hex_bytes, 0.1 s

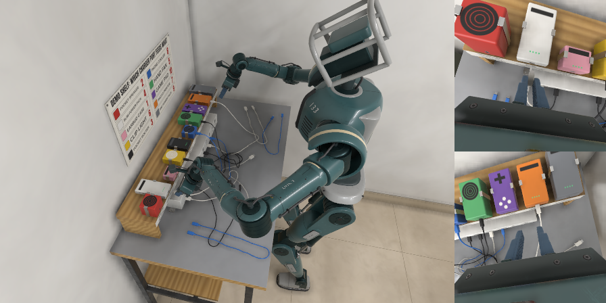R -33 850 1261, -41 90 11, 24 -1 97, 28. L -197 923 702, -52 84 12, 23 0 97, 11. Base. Camera 1060, -1 71 71, 100 1 0

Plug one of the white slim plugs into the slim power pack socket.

800800800800800800BEE8247EC80780F8007E8FFF800800800
